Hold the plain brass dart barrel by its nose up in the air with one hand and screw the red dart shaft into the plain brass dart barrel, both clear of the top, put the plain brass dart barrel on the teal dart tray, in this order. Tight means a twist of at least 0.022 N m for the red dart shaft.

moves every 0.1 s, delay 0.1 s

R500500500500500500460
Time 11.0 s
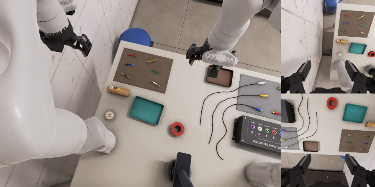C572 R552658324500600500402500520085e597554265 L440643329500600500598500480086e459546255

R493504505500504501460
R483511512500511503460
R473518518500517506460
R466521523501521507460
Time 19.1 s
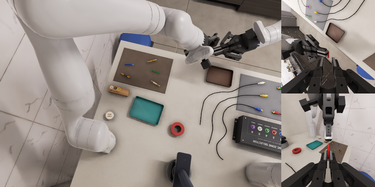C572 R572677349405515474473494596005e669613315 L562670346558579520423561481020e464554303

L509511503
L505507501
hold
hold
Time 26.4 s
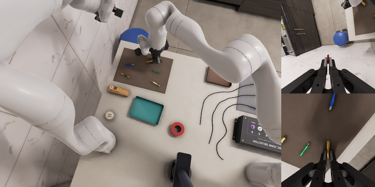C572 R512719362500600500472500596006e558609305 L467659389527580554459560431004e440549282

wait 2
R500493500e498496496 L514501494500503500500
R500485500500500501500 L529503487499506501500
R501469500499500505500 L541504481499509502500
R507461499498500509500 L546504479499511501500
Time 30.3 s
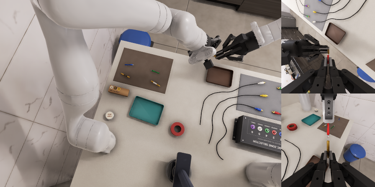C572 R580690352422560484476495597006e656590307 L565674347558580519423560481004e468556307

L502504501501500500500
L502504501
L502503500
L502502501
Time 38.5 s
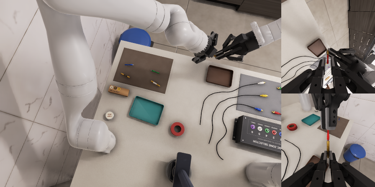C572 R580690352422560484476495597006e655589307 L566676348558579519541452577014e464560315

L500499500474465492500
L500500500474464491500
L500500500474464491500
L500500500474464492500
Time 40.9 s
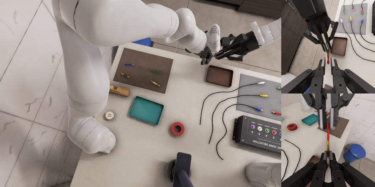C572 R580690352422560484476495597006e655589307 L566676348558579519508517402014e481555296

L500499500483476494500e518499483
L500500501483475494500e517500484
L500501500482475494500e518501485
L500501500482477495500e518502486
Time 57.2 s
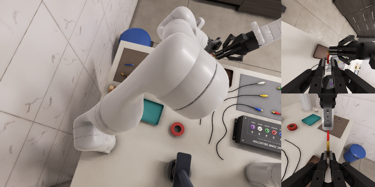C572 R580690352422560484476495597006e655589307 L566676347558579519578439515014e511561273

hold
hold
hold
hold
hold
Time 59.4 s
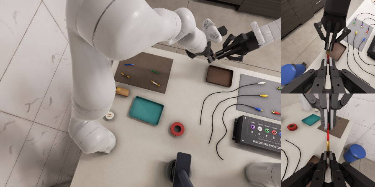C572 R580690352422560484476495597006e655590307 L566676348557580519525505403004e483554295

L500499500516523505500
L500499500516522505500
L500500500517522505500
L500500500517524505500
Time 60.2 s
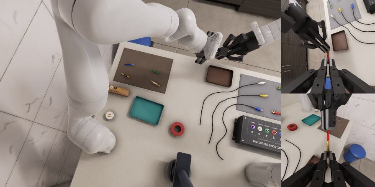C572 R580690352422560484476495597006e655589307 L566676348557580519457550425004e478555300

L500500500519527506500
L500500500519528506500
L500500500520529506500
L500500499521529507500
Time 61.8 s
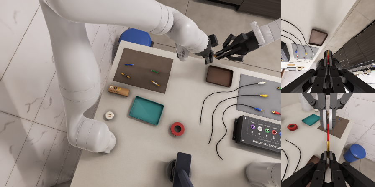C572 R580690352422560484476495597006e655589308 L566676348558579519495480598004e466559313

L500499500526536509500
L500500500526535508500
L500500500525535508500
L500500500524534509500
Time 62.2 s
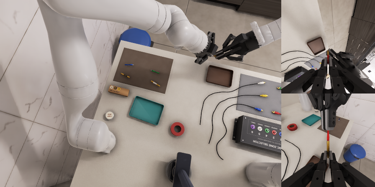C572 R580690352422560484476495597006e655589308 L566676348558579519549447569004e464560315

L500499500524534508500
L499499500524533508500
L499500499523532508500
L500500499523531507500
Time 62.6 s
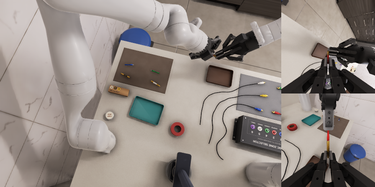C572 R580690352422560484476495597006e655589308 L566676348558579519579440512004e461563319

L500500500521530507500
L500499500521529507500
L500499500520528507500
L500499499519527506500
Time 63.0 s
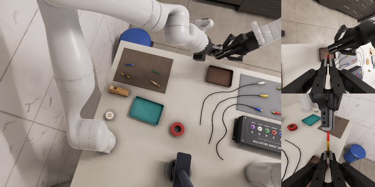C572 R580690352422560484476495597006e655589307 L566676348558579519577454457004e457566325

L500499500519526506500
L500500500519525506500
L500500500518525506500
L499500499517525506500
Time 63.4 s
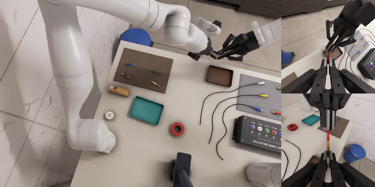C572 R580690352422560484476495597006e655589307 L566676348558579519551483416004e454570330

L499500499517524506500e492512513
L500500499518524505500e490519520
L500500500517523505500e487527526
L500499500516522505500e487530527
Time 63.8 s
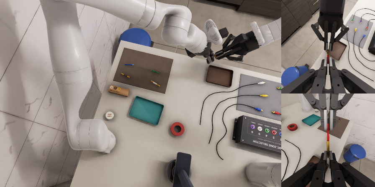C572 R580690352422560484475495597006e655589308 L566677348558579519521508403004e450578338

L500499500516522505500e490531526
L500499500514520504500e492528522
L500499500508511502500e496516512
hold
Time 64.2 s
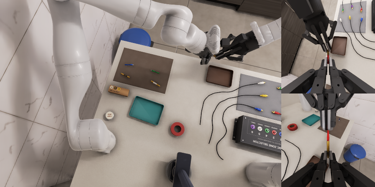C572 R580690352422560484476494597006e655589307 L566676348558580519490530405004e447589347

hold
L500500499499500500510
L500500499499500500508
hold
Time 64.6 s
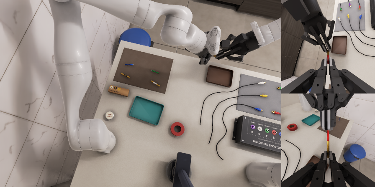C572 R580690352422560484476495597006e655589307 L566676348558579519490530405009e447590348

hold
hold
L504506502498496499500
L511515504494491498500
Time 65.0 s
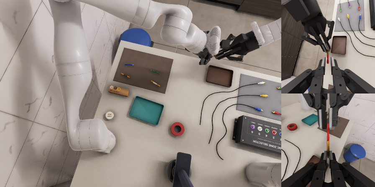C572 R580690352422560484476495597006e655589307 L567676348558579519491529405014e448590348

L511514502489486496500e515498500
L504506501486481495500e511482487
L500500500485479495500e509472478
L499500499485479496500e510471476
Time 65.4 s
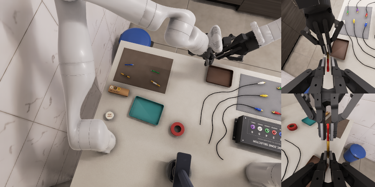C572 R580690352422560484476495597006e655589307 L570681349558579519520509402014e453584344

L499499500484478495500e512471474
L500499500483477494500e514472472
L499500500483477494500e515475473
L500499500483477494500e512483480
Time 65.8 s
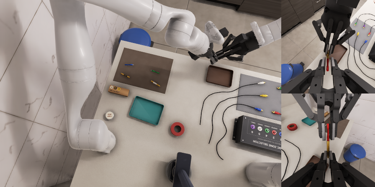C572 R580690352422560484476495597006e655590308 L570681349558579519548486414014e460572332

L500499500482476495500e508490487
L500500500482476495500e506493490
L500500500482476494500
L499500500481474494500
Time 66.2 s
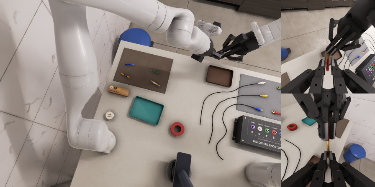C572 R580690352422560484476495597006e655589308 L570681349558579519573460444014e463568326

L500500499480473493500
L500500499480472493500
L499501501478470493500
L501499500478470493500
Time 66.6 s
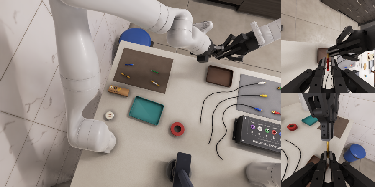C572 R580690352422560484476495597006e655589308 L570681349558579519581442494014e466564322

L500500500477469493500
L500499500476467492500
L499500501476466492500
L500500499475466492500
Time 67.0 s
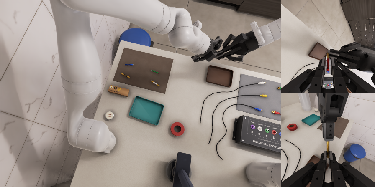C572 R580690352422560484476495597006e655589307 L570681349558579519557444560014e469563318

L500500500474465491500
L500500501474464491500
L500500500474464492500
L500499500474464492500
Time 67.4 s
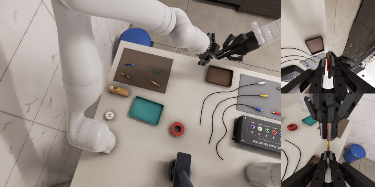C572 R580690352422560484476495597006e655589307 L570681349558579519513468594014e471562316

L500500500474464491500
L499501500473463491500
L500500499473463491500
L501499500474463491500
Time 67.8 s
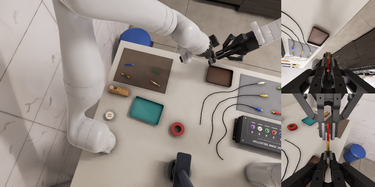C572 R580690352422560484476495597006e655589307 L570681349558579519457510590014e473561314

L500500500474464492500
L500500501473464492500
L500500500473463491500
L500500500474463491500
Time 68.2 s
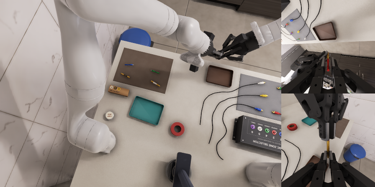C572 R580690352422560484476495597006e655589307 L570681349558579519422547541014e475560312

L500500499474464492500
L500500500474465492500
L500500500475466492500
L500500501476467492500
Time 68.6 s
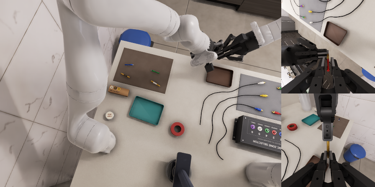C572 R580690352422560484476495597006e655589308 L570681349558579519425561473014e477559309

L500500500477468492500
L499500500478470493500
L500500499478471493500
L500500500479472494500
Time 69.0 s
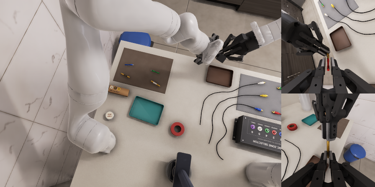C572 R580690352422560484476495597006e655589308 L570681349558579519464546419014e480558306

L500500500481473494500
L500499500482474494500
L499501500482475494500
L500500500482477494500
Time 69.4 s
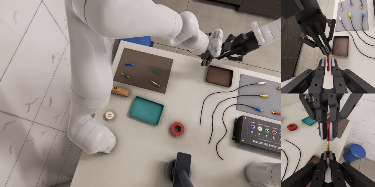C572 R580690352422560484476495597006e655589308 L570681349558579519499524403014e483557302

L500500499483478495500
L500500500483477495500
L500500500483477495500
L499501501484478495500
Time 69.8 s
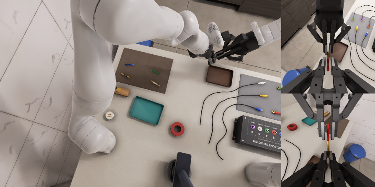C572 R580690352422560484476495597006e655589308 L570681349558579519535497406014e486557299

L501500500484478495500
L500501500484478495500
L500500499484478494500e512500488
L499500499484477495500e518500483
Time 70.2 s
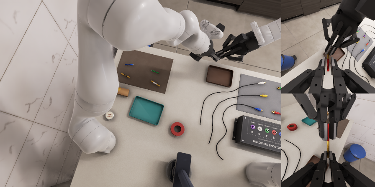C572 R580690352422560484476495597006e655589307 L570681349558579519563471428014e490557296

L501499500483477495500e518501483
L501500501483477494500e518503485
L500501500484478495500e518503486
L500501499485479495500e517504486
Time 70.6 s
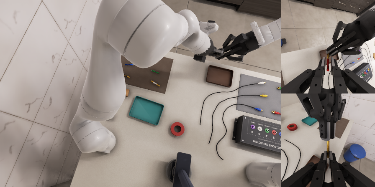C572 R580690352422560484476495597006e655590308 L570681349558580519580449468014e498558289

L500499500485479495500e517504486
L500501500488484496500e513504490
L501500501e506502496
hold
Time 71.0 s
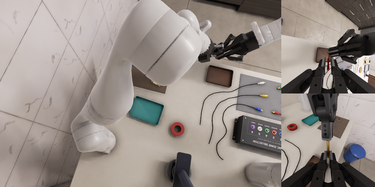C572 R580690352422560484476495597006e655590308 L570681349558579519581442496014e503559285

L500499500
hold
hold
L500500500500500500486
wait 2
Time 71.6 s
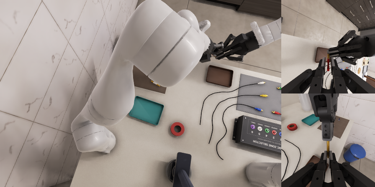C572 R580690352422560484476495597006e655589307 L570681349558579519581442495014e503559285

hold
hold
hold
L500500500502502501500
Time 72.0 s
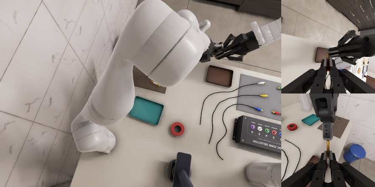C572 R580690352422560484476495597006e655589307 L570681349558579519581442495005e503559285

L500500500507510503500e492498506
L500500500513518504500e485496513
L500500500516522505500e483496515
L499500500516522506500e482496515
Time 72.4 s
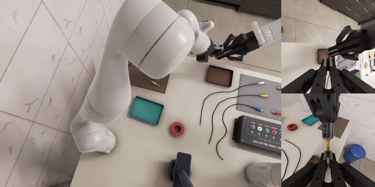C572 R580690352422560484476495597006e655590308 L570681349558579519579452462005e498558289

L500500500516522506500e482497515
L500500500516522505500e483498516
L500500500516523505500e483499516
L500500500516523505500e484500515
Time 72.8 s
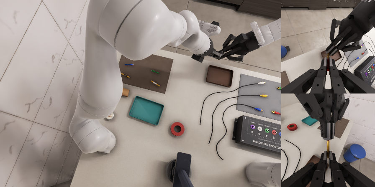C572 R580690352422560484476495597006e655590308 L570681349558579519565469431005e490557296

L500500500516522505500e489500511
L500500500516522506500e493500507
L500500500517522506500e495500505
L500500500517522505500e495500505
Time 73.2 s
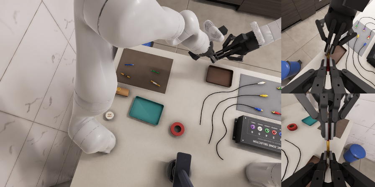C572 R580690352422560484476495597006e655589307 L570681349558580519538495408005e486557300

L500500500517523505500
L500500500516523506500
L500500500516523506500
L500500500518524505500
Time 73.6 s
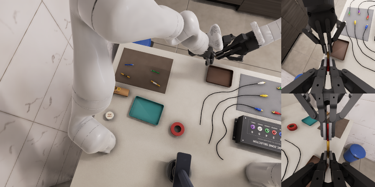C572 R580690352422560484476495597006e655589307 L570681349558580519498524403005e484557302

L500500500518525505500
L500500500519526506500
L500500500520527506500
L500500500520527507500
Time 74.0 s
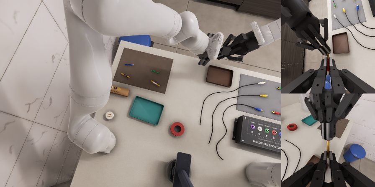C572 R580690352422560484476495597006e655589307 L570681349558579519458549424005e480558306

L500500500520528507500
L500500500522530507500
L500500500523531507500
L500500500523532507500
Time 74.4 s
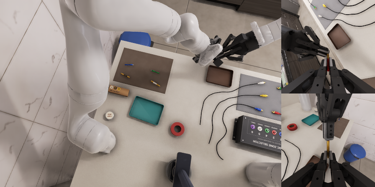C572 R580690352422560484476495597006e655589307 L570681349558579519429560464005e478559308

L500500500524534508500
L500500500525534508500
L500500500525535508500
L500500500526536509500
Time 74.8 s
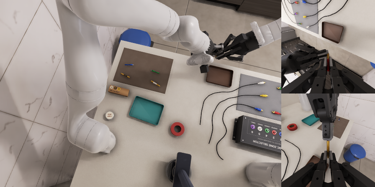C572 R580690352422560484476495597006e655590307 L570681349558579519419552528005e475559311

L500500500526536509500
L500500500526536508500
L500500500527537508500
L500500500527538509500
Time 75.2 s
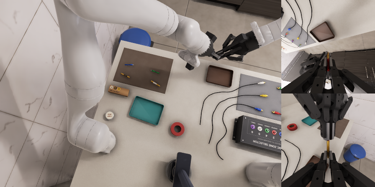C572 R580690352422560484476495597006e655590308 L570681349558579519448518583005e473560313

L500499500527538509500
L500500500527537509500
L500500500527537509500
L500500500527537509500
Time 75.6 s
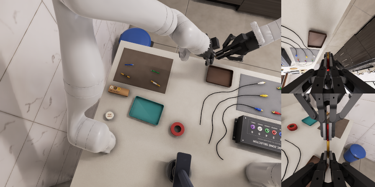C572 R580690352422560484476495597006e655590308 L570681349557580519503474597005e472561315

L500500500526537508500
L500500499526537509500
L500500500526536509500
L500499500525535508500
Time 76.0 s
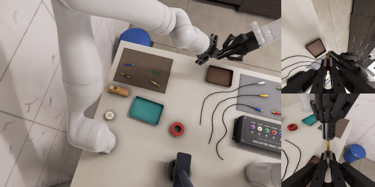C572 R580690352422560484476495597006e655589307 L570681349558579519556444561005e469562318

L500500500524534508500
L500500499524534508500
L500500499524533508500
L500500500523532507500
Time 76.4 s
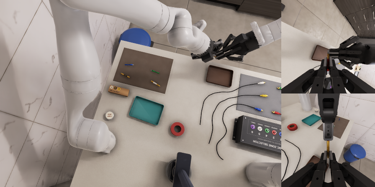C572 R580690352422560484476495597006e655589307 L570681349558579519581441501005e466565322

L500500499522530507500
L500500500520528507500
L500500500520527507500
L500500500519526506500
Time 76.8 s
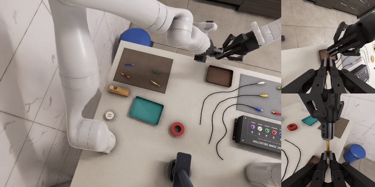C572 R580690352422560484476494597006e655589307 L570681349558579519574458448005e463568327

L500500499518524506500
L500500500517524506500
L500500500517524506500
L500500500517524505500
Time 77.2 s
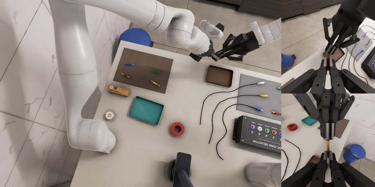C572 R580690352422560484476494597006e655589307 L570681349558580519551483416005e460572332

L500500499517523505500e493510511
L500500499517522505500e489517519
L500500500516522505500e487524524
L500500500515522505500e487527525
